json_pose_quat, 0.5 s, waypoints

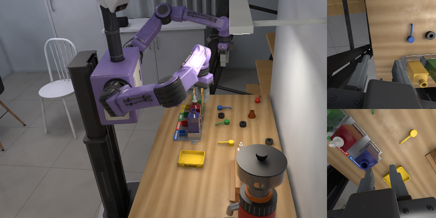R 423 -69 228, 1 1 -100, 80 -60 0, 32. L 570 320 233, 0 0 -100, -39 -92 0, 46. Base. Camera 370 -1279 905, -9 86 -51, 99 5 -10
{"right": {"position": [0.423, -0.069, 0.228], "rotation": [0.002, -0.895, -0.447, -0.008], "gripper": 0.032}, "left": {"position": [0.570, 0.320, 0.233], "rotation": [0.001, 0.980, -0.201, 0.000], "gripper": 0.046}, "base": [0.000, 0.000, 0.000]}

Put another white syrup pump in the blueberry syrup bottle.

{"right": {"position": [0.484, -0.271, 0.235], "rotation": [-0.001, -0.895, -0.447, -0.004]}}
